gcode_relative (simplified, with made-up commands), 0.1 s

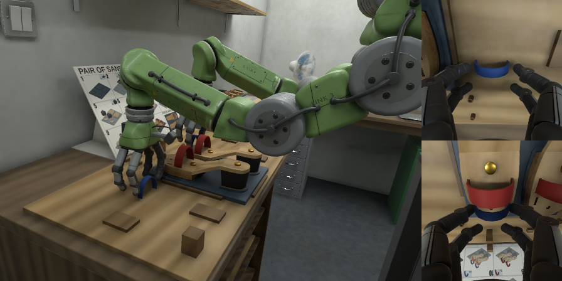R 529 -62 82, 17 2 -99, 0 100 2, 51, tips 18 -33 147, 18 34 147, -18 23 146, -18 -24 145. L 534 172 42, 0 0 -100, 1 100 0, 66, tips 19 41 147, 18 -41 146, -18 -41 146, -18 41 147. Base. Camera 155 671 365, 36 -87 -33, -91 -41 7

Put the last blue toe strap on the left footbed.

T1 G91 G1 X0.1 Y0.1 Z-2.7 A0.3 B-0.1 C-0.2 S36.0
T1 M100 (thumb) 0.0 2.6 -0.1
T1 M100 (index) 0.0 -5.1 -1.4
T1 M100 (middle) 0.0 -3.7 -0.7
T1 M100 (ring) 0.0 3.7 -0.7
T2 G91 G1 X-0.3 Y0.0 Z-0.8 A0.0 B0.0 C0.0 S38.2
T2 M100 (thumb) 0.0 1.0 0.0
